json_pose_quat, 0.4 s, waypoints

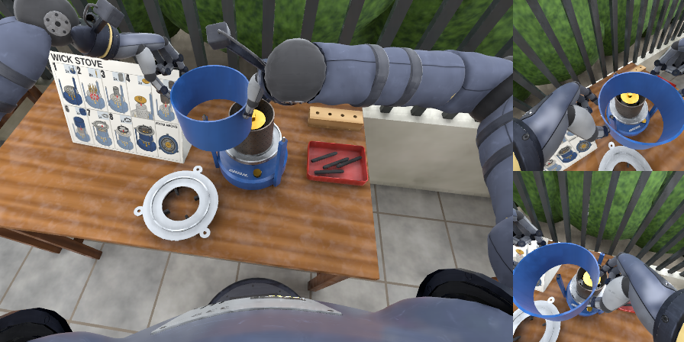R 495 -25 360, 15 38 -91, 93 -37 0, 27, tips 10 18 124, 13 77 125, 6 44 71, -10 41 63, -22 40 57. L 562 128 361, -19 -37 -91, -89 45 0, 30, tips 15 -16 124, 15 -77 126, 7 -44 74, -10 -40 66, -22 -39 60. Base. Head -5 60. Camera 117 -6 734, 50 -4 -87, -9 -100 0
{"right": {"position": [0.495, -0.025, 0.360], "rotation": [0.119, -0.808, -0.551, -0.172], "gripper": 0.027, "thumb": [0.010, 0.018, 0.124], "index": [0.013, 0.077, 0.125], "middle": [0.006, 0.044, 0.071], "ring": [-0.010, 0.041, 0.063], "little": [-0.022, 0.040, 0.057]}, "left": {"position": [0.562, 0.128, 0.361], "rotation": [0.183, 0.512, -0.832, 0.112], "gripper": 0.030, "thumb": [0.015, -0.016, 0.124], "index": [0.015, -0.077, 0.126], "middle": [0.007, -0.044, 0.074], "ring": [-0.010, -0.040, 0.066], "little": [-0.022, -0.039, 0.060]}, "base": [0.000, 0.000, 0.000], "head": [-0.087, 1.047]}

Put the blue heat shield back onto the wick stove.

{"right": {"position": [0.537, -0.083, 0.354], "rotation": [0.120, -0.807, -0.551, -0.178], "gripper": 0.026, "thumb": [0.015, 0.019, 0.124], "index": [0.015, 0.076, 0.125], "middle": [0.006, 0.044, 0.072], "ring": [-0.010, 0.040, 0.064], "little": [-0.021, 0.039, 0.058]}, "left": {"position": [0.603, 0.060, 0.353], "rotation": [0.186, 0.508, -0.833, 0.115], "gripper": 0.015, "thumb": [0.023, -0.024, 0.124], "index": [0.017, -0.073, 0.125], "little": [-0.021, -0.039, 0.059]}, "head": [-0.085, 1.045]}
